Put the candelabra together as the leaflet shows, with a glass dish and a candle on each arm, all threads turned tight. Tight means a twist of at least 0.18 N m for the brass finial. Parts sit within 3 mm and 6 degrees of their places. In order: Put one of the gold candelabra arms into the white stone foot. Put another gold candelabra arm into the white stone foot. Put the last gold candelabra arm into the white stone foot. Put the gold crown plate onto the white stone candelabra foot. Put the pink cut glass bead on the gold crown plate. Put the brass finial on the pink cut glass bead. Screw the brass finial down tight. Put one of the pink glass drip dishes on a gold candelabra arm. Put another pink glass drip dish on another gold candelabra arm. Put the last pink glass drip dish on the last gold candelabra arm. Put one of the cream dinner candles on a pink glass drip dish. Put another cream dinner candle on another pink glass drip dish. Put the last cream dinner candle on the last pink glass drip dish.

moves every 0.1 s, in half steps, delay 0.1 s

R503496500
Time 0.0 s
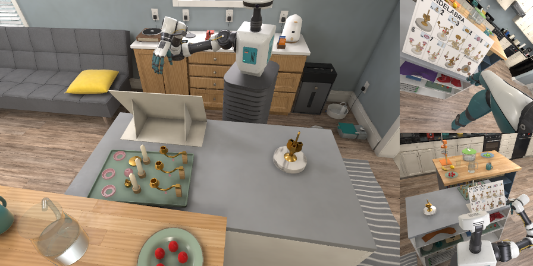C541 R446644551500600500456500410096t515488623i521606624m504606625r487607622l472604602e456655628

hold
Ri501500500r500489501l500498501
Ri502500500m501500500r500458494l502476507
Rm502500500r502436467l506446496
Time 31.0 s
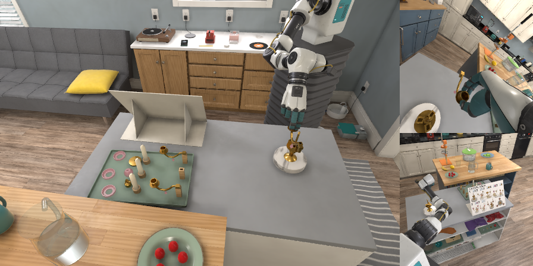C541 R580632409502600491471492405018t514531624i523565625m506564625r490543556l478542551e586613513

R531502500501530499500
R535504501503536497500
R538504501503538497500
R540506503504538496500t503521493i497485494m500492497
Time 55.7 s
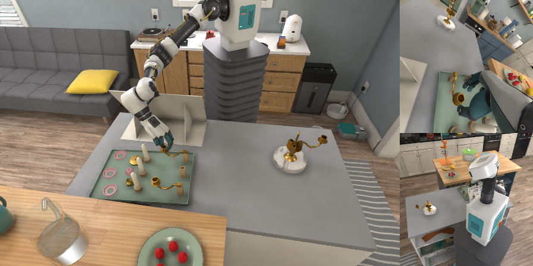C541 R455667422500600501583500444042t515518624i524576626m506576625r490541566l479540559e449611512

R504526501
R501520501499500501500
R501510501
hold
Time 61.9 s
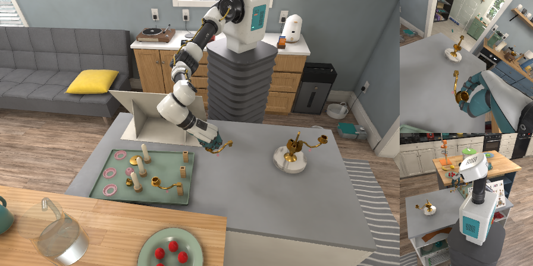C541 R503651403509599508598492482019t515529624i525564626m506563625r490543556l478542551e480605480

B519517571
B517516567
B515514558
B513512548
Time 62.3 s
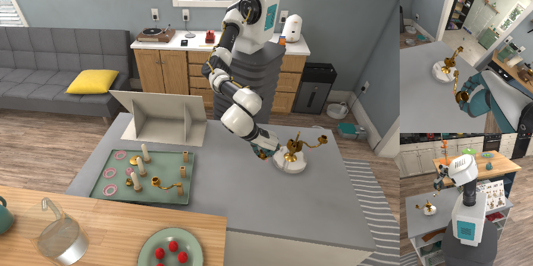C541 R556651392507599510600493506019t515529624i525564626m506563625r490543556l478542551e512605463

B510508535
Rt503515496i498488496m500493497 B506505521
hold
hold
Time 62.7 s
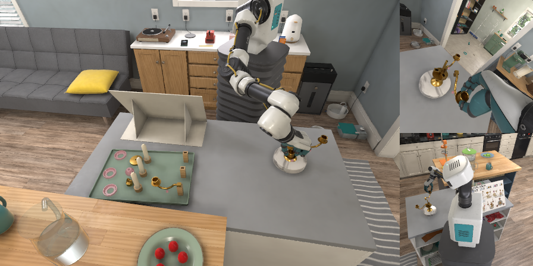C541 R577651392506599511599493515019t515529624i525564626m506563625r490543556l478542551e530605457

hold
hold
hold
R506492508496494501500
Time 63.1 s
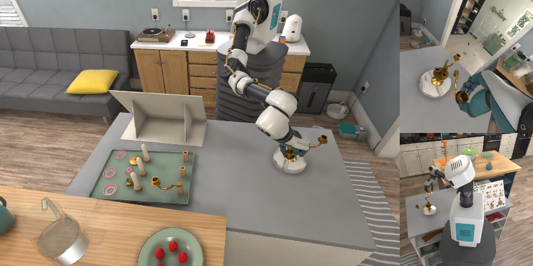C541 R576651392506599511599492514019t516529624i525563626m506563625r490543556l478542551e530605457

R506488511494488503500
R506484517490480504500
R507482518487474504500
R509480523483470506500
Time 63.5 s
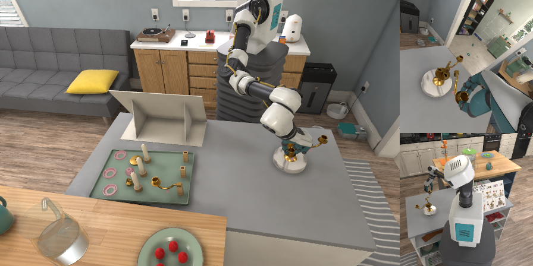C541 R577649393504600507597495522019t516529624i525563626m506563625r490543556l478542551e530605457

R511478523483468506500
R509484523484468504500
R507492518486474503500
R504508513490484501500
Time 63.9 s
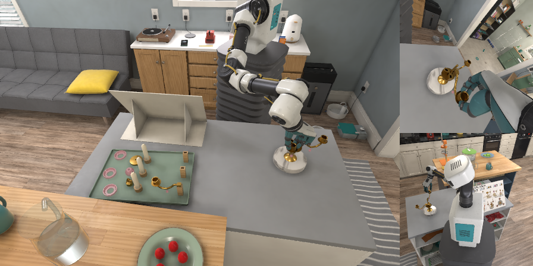C541 R579646396500600495589503545019t516529624i525563626m506563625r490543556l478542551e529606458

R501520507
R500518506500498500500
hold
hold
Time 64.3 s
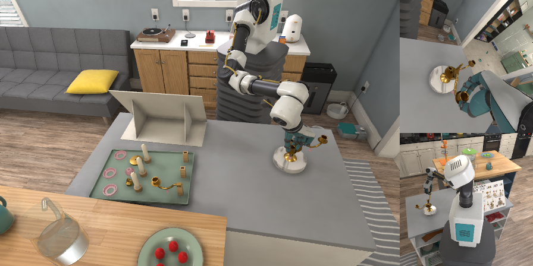C541 R579650397500600492587505549019t516529624i525563626m506563625r490543556l478542551e528607459

hold
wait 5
R503500503494502500500
R506502503489506500500
R504504504489504500500
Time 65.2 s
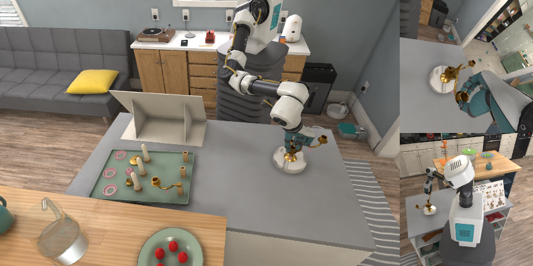C541 R579650397500600491587505549019t516529624i525563626m506563625r490543556l478542551e528607459

R500504506493502501500
R500502506496500501500
R497500506
R496498507497500500500
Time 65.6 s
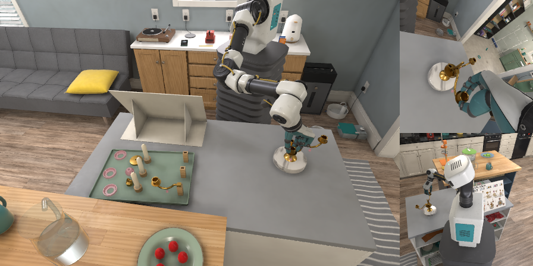C541 R580652397499599485588508547019t516529624i525563626m506563625r490543556l478542551e524607460

R493498510
R492496511
R492496511
R496496510t502517495i497489497m500495498
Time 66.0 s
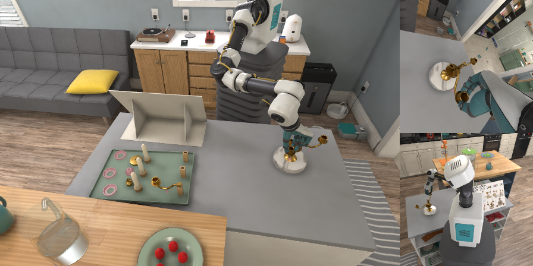C541 R579652398499599484588509546019t516528624i525563626m506562625r490543556l478542551e520606461

R501498507501500501500
R507502501504502504500
R510504496507502510500
R511506494509502511500t501516495i498489496m499496498
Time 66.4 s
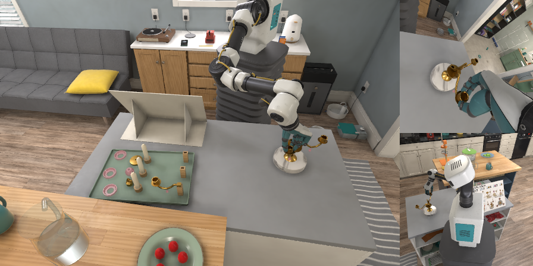C541 R578652399498599485588509546019t517528624i524563626m507562625r490543556l478542551e521606461

R511506494510500510500
R508508494510500507500i499490497m500496499
R506508497509500506500t502519495m500495499
R503508500506500503500t502520494i498488496m500494498
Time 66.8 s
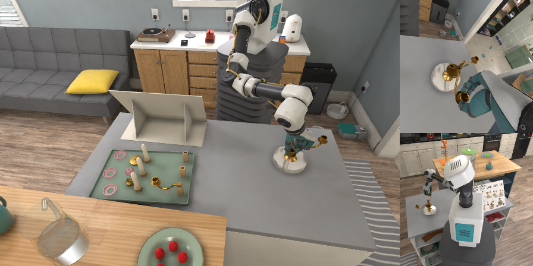C541 R580654397492599491588511546019t515528624i523563626m506562624r490543556l478542551e533611459

R501508501506500500500
R500510503504500499500t502518494i498489496
R500508503503500497500t503517495i498490497m500495498
R499506501504500496500
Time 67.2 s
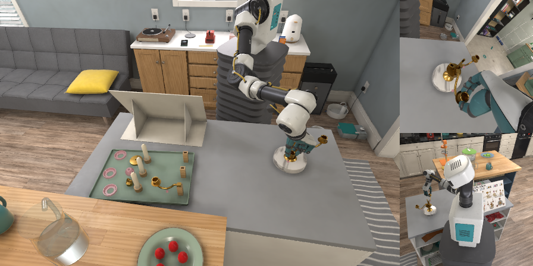C541 R580657396491600496588510547019t515528624i524563626m506562625r490543556l478542551e538612458

R497504500507500496500t503517495
hold
hold
hold
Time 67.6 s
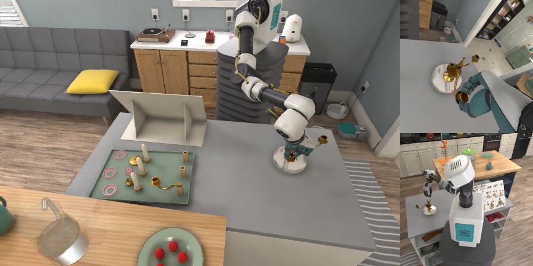C541 R580659396493600500588506547019t515528624i523563626m506562625r490543556l478542551e542611458

Rt502513497i499492498m500497499
Rt501504499i500497499m500499499
Rt500499500i500501500m500501500
Rt500497500i500503500m500503500
Rt500495500i499505500m500505500
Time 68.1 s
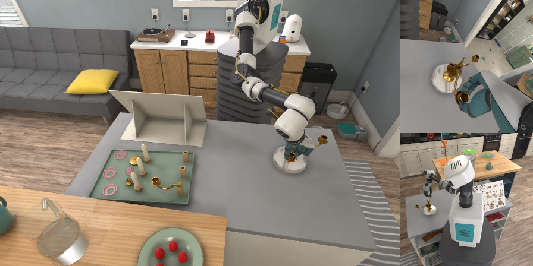C541 R580659396493600500588506547021t515527624i524563626m506563625r490543556l478542551e542611458

R500496506t500489500i500513500m500512500r500500503l500498504
Ri500510500m500510500r500499503l500499503
Rt500496500r500498507l501498506
Rr500499503l501500503
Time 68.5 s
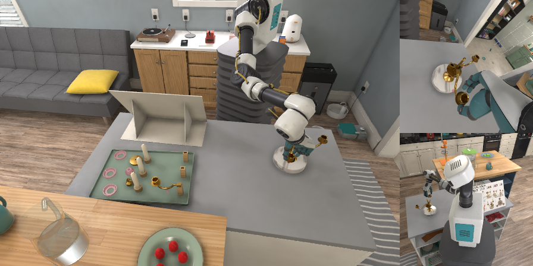C541 R580659396493600500588506547041t515518625i524575626m506573625r490542558l478540553e541611458

Rl500500503
Rr500500502l500500502
hold
R500492503
R500480503r500500502l501500501
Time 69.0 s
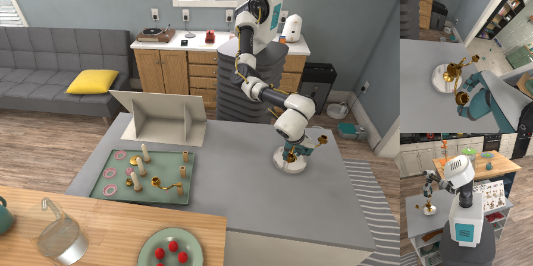C541 R580659396493600500588506547043t515518624i524576626m506575625r490541563l478540558e541611458

R499466504r500500502
R499456504
R500452506r500500501l500499501
R500456506r500499501
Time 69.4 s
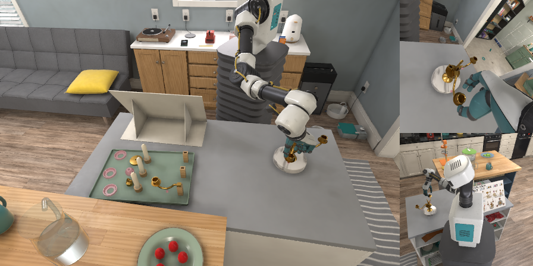C541 R580654396493600500588506547043t515518624i524576626m506575625r490541565l479540559e540609457

R500466506
R500480503
hold
hold
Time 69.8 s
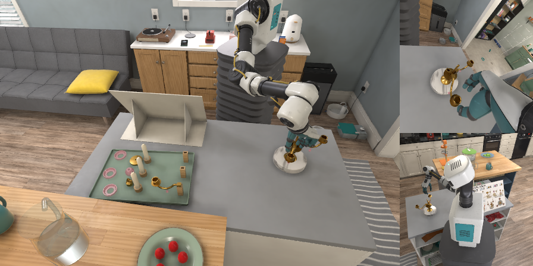C541 R580647396493600500588506547043t515518624i524576626m506575625r490540566l478539560e539608456

R500496506
R500496506
hold
hold
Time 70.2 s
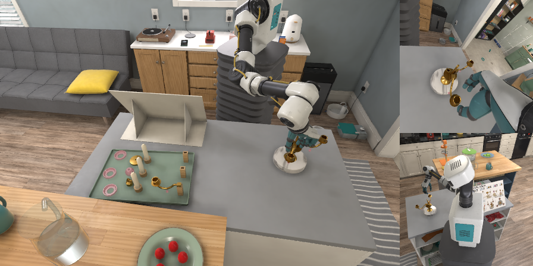C541 R580647396493600500588506547043t515518624i524576626m506575625r490540566l478539560e539607456

B497499500
B494498501
B491496501
B488495501
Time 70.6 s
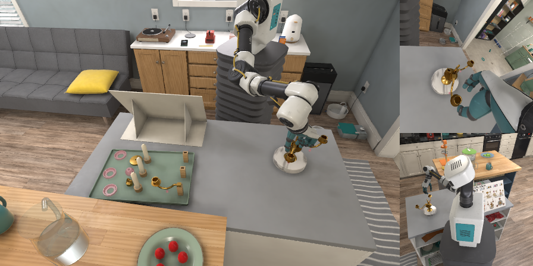C541 R579647396493600500588506547043t515518624i524576626m506575625r490540566l478539560e538607457

B485494501
B483493501
B480492501
B477491502
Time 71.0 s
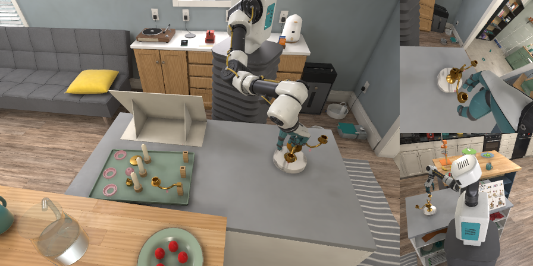C541 R572647398493600500588506547043t515518624i524576626m506575625r490540566l478539560e532607458

B474490502
B471489502
B468487502
B467486503
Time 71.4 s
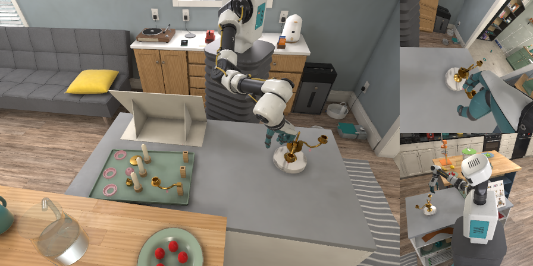C541 R562647401493600500588506548043t515518624i524576626m506575625r490540566l478539560e521607461

B464486503
B462485503
B460484503
B458483503
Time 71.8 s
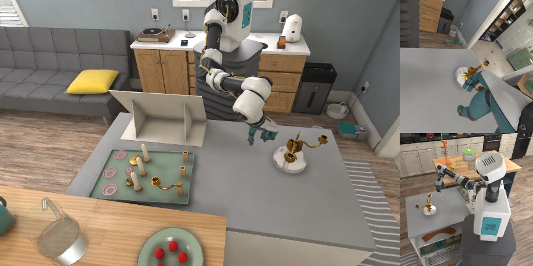C541 R547647406493600500587506549043t515518624i524576626m506575625r490540566l478539560e506607465

B456482503
B454482503
B453482503
B451481504
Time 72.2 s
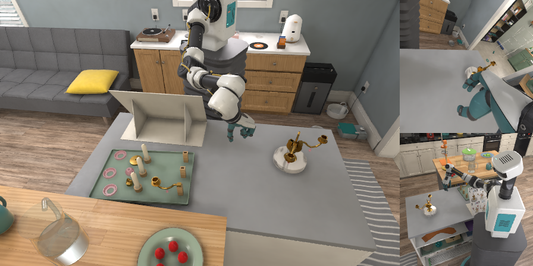C541 R530647410493600500587506549043t515518624i524576626m506575625r490540566l478539560e488607469

B451480504
B450479504
B449479504
B447479504
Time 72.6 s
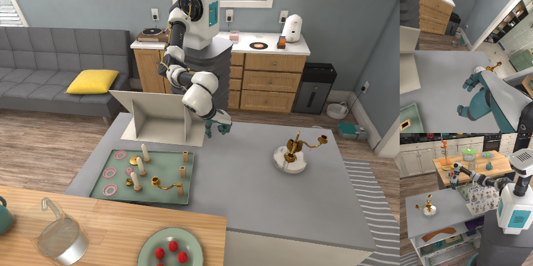C541 R508647416493600499586506551043t515518624i524576626m506575625r490540566l478539560e467607474

B447479504
B445479504
B446479504
B446478504
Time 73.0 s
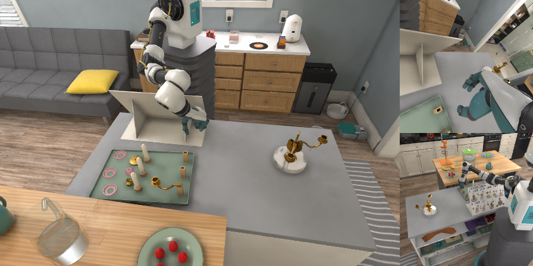C541 R485647422493600499585506552043t515518624i524576626m506575625r490540566l478539560e444607479

B446478504
B446479504
B447479504
B447479504
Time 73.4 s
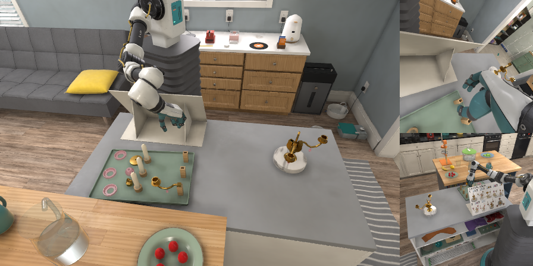C541 R463647427493600499585506553043t515518624i524576626m506575625r490540566l478539560e421607484

B448479504
B449479504
B450480504
B452481504
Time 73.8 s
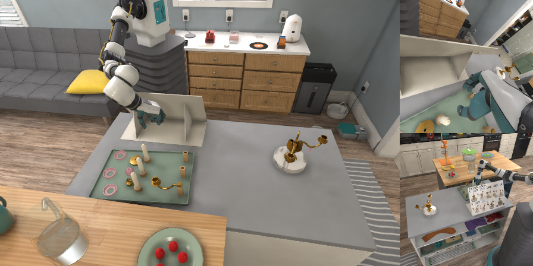C541 R444647432493600499584506554043t515518624i524576626m506575625r490540566l478539560e399607489

B452481503
B454481503
B456482503
B457483503
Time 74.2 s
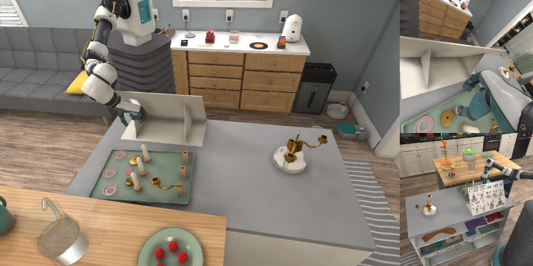C541 R424647436493600499584506554043t515518624i524576626m506575625r490540566l478539560e378607492

B460484503
B461485503
B463486503
B466487503
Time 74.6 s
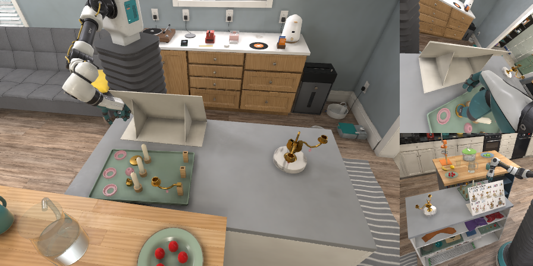C541 R405647440493600499583506555043t515518624i524576626m506575625r490540566l478539560e360607496

B469487503
B471488502
B474489502
B476490502
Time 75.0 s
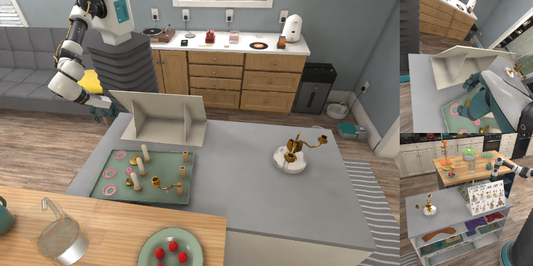C541 R393647442493600499583506556043t515518624i524576626m506575625r490540566l478539560e347607498

B479492502
B481493501
B484494501
B488495501
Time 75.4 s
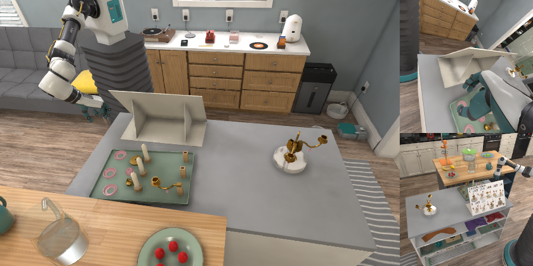C541 R384647444493600499582506556043t515518624i524576626m506575625r490540566l478539560e337608499

B491496501
B494497500
B497499500
B499499501
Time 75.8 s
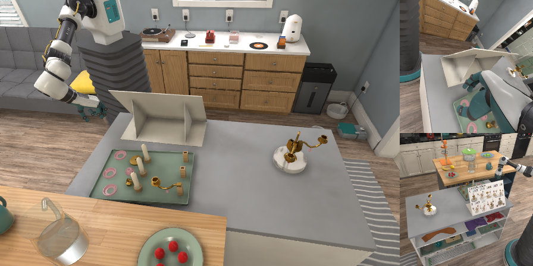C541 R380647444493600499582506556043t515518624i524576626m506575625r490540566l478539560e333607500

B498498503
B497495505
B496491508
B494488512
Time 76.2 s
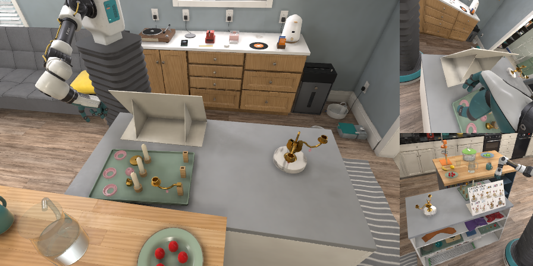C541 R381647444493600499582506557043t515518624i524576626m506575625r490540566l478539560e333607499

B493485515
B492483517
B490480519
B489477522
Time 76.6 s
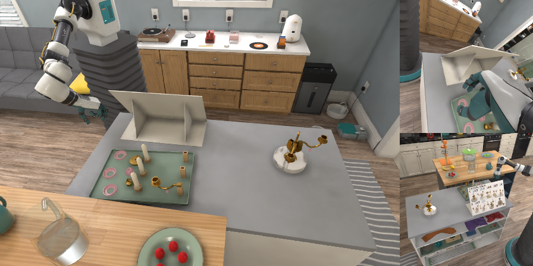C541 R382647441493600499579506561043t515518624i524576626m506575625r490540566l478539560e332607494

B488475525
B487473527
B486470529
B486468531
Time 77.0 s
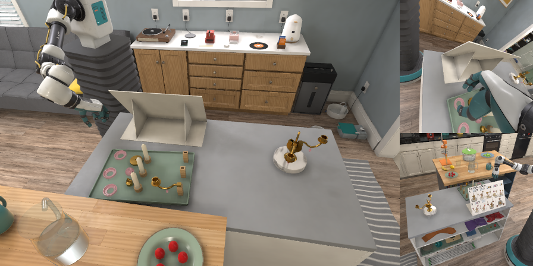C541 R385647436493600498574506567043t515518624i524576626m506575625r490540566l478539560e331607486

B485466533
B484465534
B482463536
B482462537
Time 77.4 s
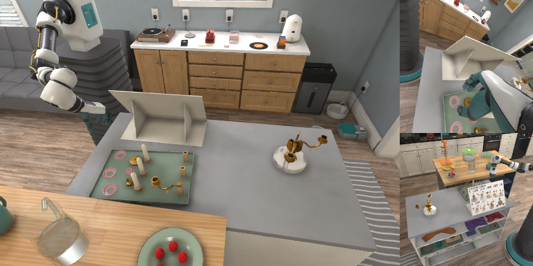C541 R390647430494600497567506574043t515518624i524576626m506575625r490540566l478539560e331607475

B482461538
B482460539
B482460539
B482460539
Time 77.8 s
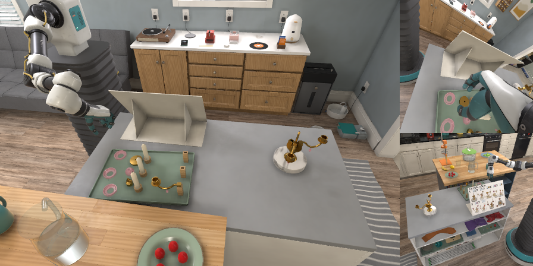C541 R396647425494600497558506581043t515518624i524576626m506575625r490540566l478539560e332607462

B481459540
B482459540
B482460539
B482461538
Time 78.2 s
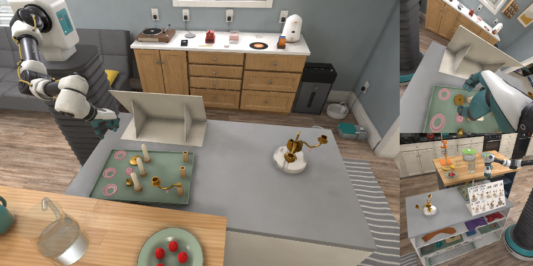C541 R403647419494600496548506587043t515518624i524576626m506575625r490540566l478539560e335607449

B482461538
B483462537
B484464535
B484466533
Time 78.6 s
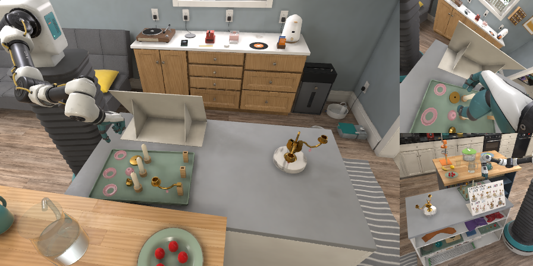C541 R410647415495600495538506592043t515518624i524576626m506575625r490540566l478539560e340607437

B484467532
B485469530
B487471528
B488473526
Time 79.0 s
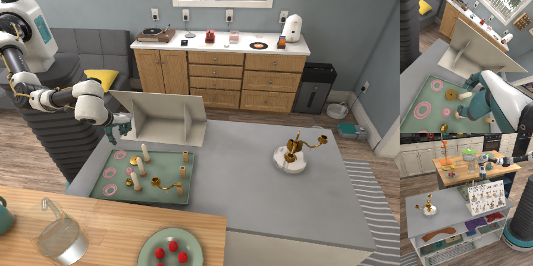C541 R416647412495600495529506595043t515518624i524576626m506575625r490540566l478539560e344608427

B489476524
B490479522
B491481519
B492484516
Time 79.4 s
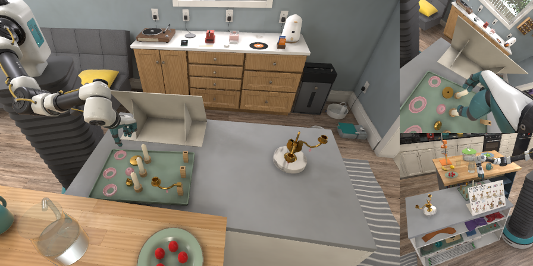C541 R421647410496600495523506597043t515518624i524576626m506575625r490540566l478539560e348608420

B493487513
B495490510
B496492507
B498496504
